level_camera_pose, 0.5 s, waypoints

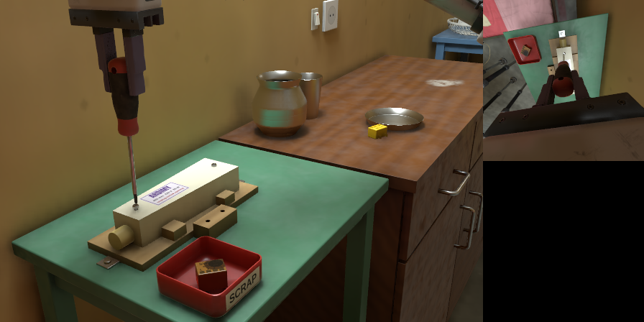R -155 161 651, 0 100 0, -86 0 50, 31. Base. Camera 1179, -1 39 92, 100 3 0
R461540413500600500414500550031 B500500500

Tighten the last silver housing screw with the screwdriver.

R460540413500600500421500439021
